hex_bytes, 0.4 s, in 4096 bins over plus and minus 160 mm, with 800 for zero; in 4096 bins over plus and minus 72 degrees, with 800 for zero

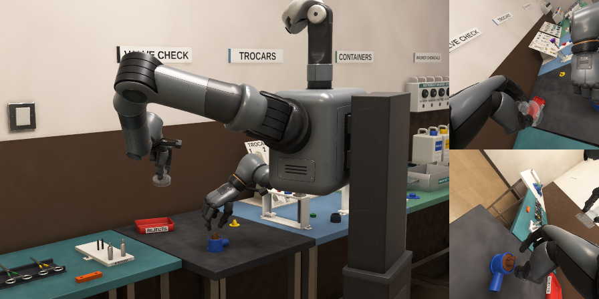R -38 489 1665, -23 95 22, -84 -8 -54, 17, tips 17 24 124, 26 70 125, 6 44 74, -13 40 66. L -195 310 1627, -8 95 30, -17 29 -94, 24, tips 17 -27 123, 25 -67 124, 6 -68 124, -13 -42 56. Base. Camera 574, 0 15 99, 100 1 0

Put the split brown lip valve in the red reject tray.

84F7D89137F57F47DED8E7F87F480A7FE80E80A800800826800800826800800800800800800E69800800800800800800800800800800800800800800800
